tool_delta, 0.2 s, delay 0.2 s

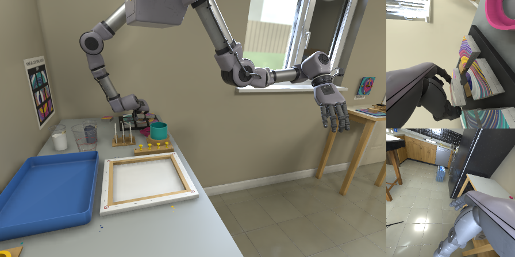R 525 222 705, 30 95 2, -9 5 -100, 96, tips 15 -12 123, 26 105 124, 5 106 125, -16 106 122, -40 102 103. L -312 407 1225, -47 61 63, -74 10 -66, 34, tips 14 -13 124, 23 -80 125, 5 -45 63, -12 -42 56, -28 -40 52. Base. Camera 474, 2 37 93, 100 -6 0

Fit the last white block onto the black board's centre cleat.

R500500500 L506490507513502509485t502486498i499515498m500500500r500499499l500499499 B500500500
